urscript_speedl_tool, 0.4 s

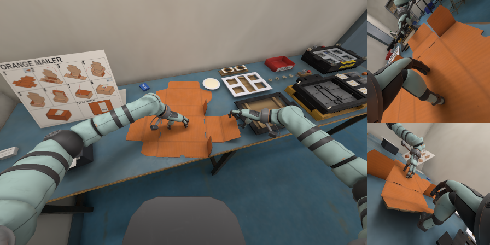R 235 502 347, -48 87 7, -74 -45 50, 31, tips 11 9 91, 13 70 91, 5 37 63. L -31 540 343, 1 100 1, -98 1 -18, 69, tips 12 4 104, 17 -79 105, 4 -77 104. Base. Head 0 46. Camera 554, 0 83 56, 100 0 0

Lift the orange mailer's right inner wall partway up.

speedl(in_tool([0.037, 0.072, -0.028, -0.35, 0.20, 0.03]), a=5) # right
rq_move(164) # right
set_thumb([0.002, -0.001, 0.001]) # right
set_index([0.000, 0.000, 0.000]) # right
set_middle([0.000, 0.000, 0.000]) # right
speedl(in_tool([0.000, 0.001, 0.000, 0.00, 0.00, 0.00]), a=5) # left
rq_move(41) # left
set_thumb([0.000, 0.000, 0.000]) # left
set_index([0.000, 0.000, 0.000]) # left
set_middle([0.000, 0.000, 0.000]) # left
set_base([0.000, 0.000, 0.002])
set_head([0.00, 0.00])
